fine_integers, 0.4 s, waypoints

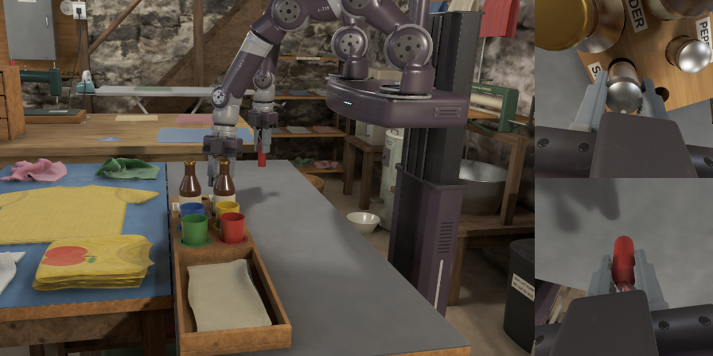R 305 -267 126, 0 0 -100, 51 -86 0, 25. L 477 24 102, 9 15 -98, 86 -51 0, 36. Base. Camera 628 1281 486, -21 -94 -28, -98 21 3
30459,-26719,12590,-30306,-8274,69,2487,47676,2425,10168,-26428,-15109,-2327,3590,0,0,0

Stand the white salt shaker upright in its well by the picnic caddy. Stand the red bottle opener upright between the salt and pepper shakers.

30454,-26739,12599,-30304,-8274,70,2006,47676,2378,9796,-26428,-15106,-2327,3101,0,-19,0
